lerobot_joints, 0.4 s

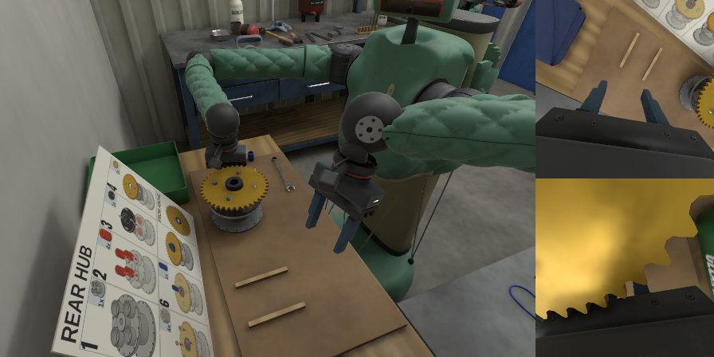R joints 91 32 -87 114 -88 93 18, 662 -3 26, 0 0 -100, 90 -43 0, 22. L joints -23 114 37 126 -81 76 59, 626 396 191, 30 5 -95, 16 -99 0, 60. Torso joints 513. Camera 882 673 616, -35 -69 -63, -88 47 -1
{"right_j1.pos": 90.9, "right_j2.pos": 31.7, "right_j3.pos": -86.9, "right_j4.pos": 113.9, "right_j5.pos": -88.3, "right_j6.pos": 92.7, "right_j7.pos": 18.0, "right_grip.pos": 20, "left_j1.pos": -22.8, "left_j2.pos": 114.0, "left_j3.pos": 36.6, "left_j4.pos": 126.2, "left_j5.pos": -81.2, "left_j6.pos": 76.3, "left_j7.pos": 59.2, "left_grip.pos": 55, "t1.pos": 512.7}

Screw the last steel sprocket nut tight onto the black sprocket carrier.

{"right_j1.pos": 90.9, "right_j2.pos": 31.7, "right_j3.pos": -86.9, "right_j4.pos": 113.9, "right_j5.pos": -88.3, "right_j6.pos": 92.7, "right_j7.pos": 18.0, "right_grip.pos": 0, "left_j1.pos": -22.8, "left_j2.pos": 114.0, "left_j3.pos": 36.6, "left_j4.pos": 126.2, "left_j5.pos": -81.2, "left_j6.pos": 76.3, "left_j7.pos": 59.2, "left_grip.pos": 55, "t1.pos": 512.7}
